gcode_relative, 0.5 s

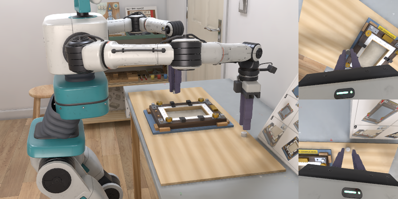R 591 -249 837, 0 0 -100, -18 -98 0, 32. L 435 91 874, 1 1 -100, 56 -83 0, 19. Base. Camera 18 -1316 1350, 20 92 -33, 98 -22 -3

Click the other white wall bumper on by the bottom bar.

T1 G91 G1 X-0.2 Y-1.1 Z-0.7
T2 G91 G1 X-92.0 Y-83.2 Z-5.1 A0.0 B0.0 C0.0 S0.2
